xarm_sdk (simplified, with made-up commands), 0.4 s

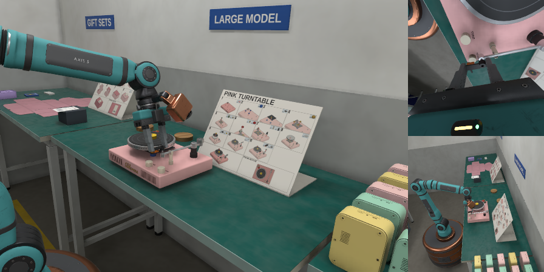R 455 167 127, 22 -23 -95, 71 70 0, 43. Base. Camera 579 -756 460, 2 95 -30, 100 -1 3
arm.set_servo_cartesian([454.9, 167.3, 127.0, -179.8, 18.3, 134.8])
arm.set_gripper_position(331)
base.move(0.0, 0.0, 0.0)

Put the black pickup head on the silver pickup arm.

arm.set_servo_cartesian([455.8, 167.2, 133.2, -179.6, 18.2, 134.8])
arm.set_gripper_position(254)
base.move(0.2, 0.1, 0.0)
